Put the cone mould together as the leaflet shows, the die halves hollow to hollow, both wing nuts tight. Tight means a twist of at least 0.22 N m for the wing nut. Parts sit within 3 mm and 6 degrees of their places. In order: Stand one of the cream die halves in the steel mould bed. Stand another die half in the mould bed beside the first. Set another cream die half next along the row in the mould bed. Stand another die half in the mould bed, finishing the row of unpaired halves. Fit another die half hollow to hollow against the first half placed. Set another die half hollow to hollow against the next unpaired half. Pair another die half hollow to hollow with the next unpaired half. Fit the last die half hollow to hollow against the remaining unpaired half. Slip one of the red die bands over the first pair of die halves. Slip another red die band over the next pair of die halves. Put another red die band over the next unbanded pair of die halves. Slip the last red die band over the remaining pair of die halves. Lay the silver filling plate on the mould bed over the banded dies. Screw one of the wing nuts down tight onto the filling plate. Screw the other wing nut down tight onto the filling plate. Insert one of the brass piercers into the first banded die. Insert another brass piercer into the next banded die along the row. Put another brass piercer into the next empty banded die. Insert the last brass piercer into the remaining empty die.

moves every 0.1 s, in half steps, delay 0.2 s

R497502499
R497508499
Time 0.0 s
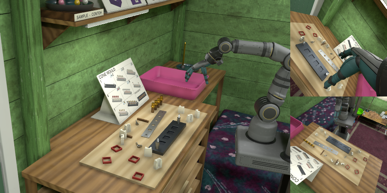C523 R570629621500600500403500524080t513490603i518589604m503590605e673593608

R497522499e502518499
R497540499e502536499
R496558497e503550501
R496562497e503554501
R497562499e503554501
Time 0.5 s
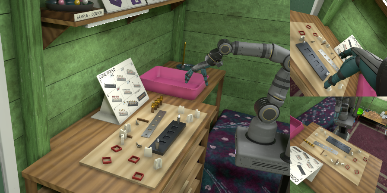C523 R570633621499600500403500524080t513490603i518589604m503590605e673598608

R497556499e502554499
R497542499e502552499
Re500536500
hold
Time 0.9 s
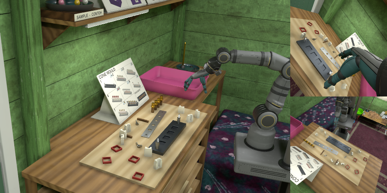C523 R570643621499600500403500524080t513490603i518589604m503590605e673607608

R497504499
hold
hold
hold
B500501500
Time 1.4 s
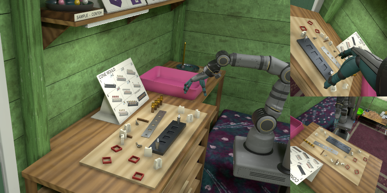C523 R570645621499600500403500524080t513490603i518589604m503590605e673609608

B501508497
B504520491
B506533485
B509544480
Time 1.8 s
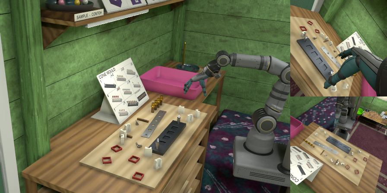C523 R569645620499600500403499525080t513490603i518589604m503590605e672609607

B510553476
B512560473
B512563471
B513563471
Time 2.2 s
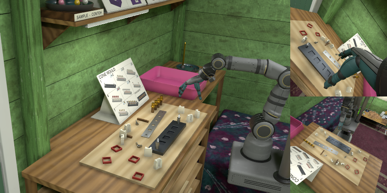C523 R561645608500600500405500531080t513490603i518589604m503590605e665609591

B512560473
B511554476
B509546479
B506535484
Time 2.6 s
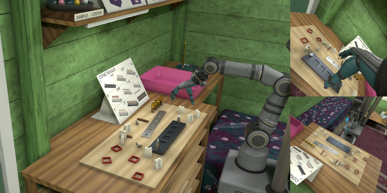C523 R549645591500600500408500539080t513490603i518589604m503590605e649610563

R501502502 B504523490
B502510495
hold
hold
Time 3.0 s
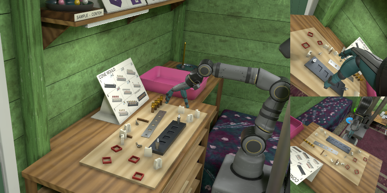C523 R544645585500600500410500543080t513490603i518589604m503590605e643610554

hold
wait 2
Rm500499500
Ri498500500m500487500
Ri497500500m500460488
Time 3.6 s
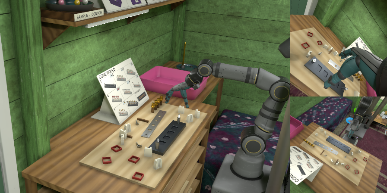C523 R544645586500600500410500543080t513490603i518589604m503590605e643610554

Ri496500500m501453471
Ri497500500m502463460
Ri498500500m502483468
hold
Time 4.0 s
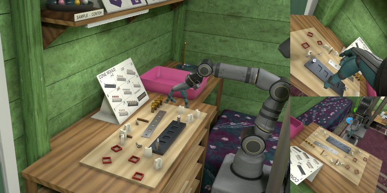C523 R544645586500600500410500543065t513490603i514589604m504546587e643610554

hold
Rm500500498
R494512487500490500500t500505501i500495501
R483530466500472500500t500511501i500489501
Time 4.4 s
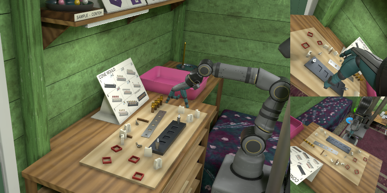C523 R544645586500600500410500543060t513490603i513589604m505536563e643610554

R469552440500450500500t500512501i500489501
R458572418500430500500t500513500i500487500
R451584404500418500500t500512500i500489500
R450588397500414500500t500509500i500489500m500500499
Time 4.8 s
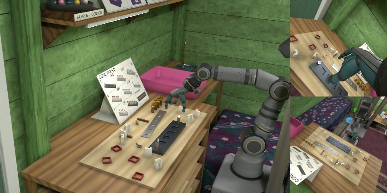C523 R539652577500600500402500519042t513502605i513576605m505537562e642609556

R449588394500412500500t500502500i500499500m500500501
R449590394498412501500t500505500i500495500m500499500
R450596402498418501500t501517497i501483497m500500498
R457608416498430501500t500502500i500497500m500500499
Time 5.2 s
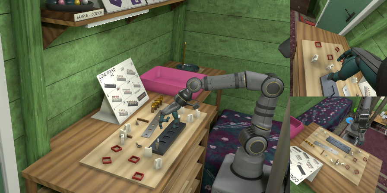C523 R531667559500600501405500467030t513510605i513568605m505536563e631608560

R470610439498448501500t500497500i500505500m500500501
R483600464498468501500i499511501
R492574484m500500501
R498542496t500498500
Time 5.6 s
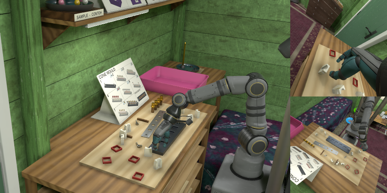C523 R525685547500600500422500437026t513513604i513566605m505536562e615609558

R500518500
hold
hold
R500502500
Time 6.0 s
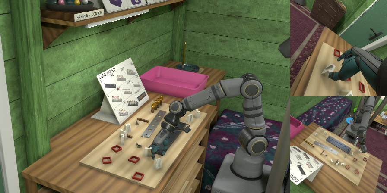C523 R524690546500600500423500436029t513511604i513568605m505536563e613609557

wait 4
R501504502
hold
hold
hold
R499518503500502500500t500503500i500497500
R498532505502504499500t500506500i500495500
R500536504i500495500
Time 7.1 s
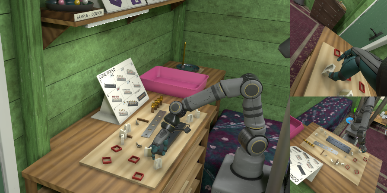C523 R525690546500600500423500436029t513511604i513568605m505536563e613609557

R499528503500502500500t500505500i500495500
R500516500t500504500i500495500
Rt500504500i500495500
Ri500495500
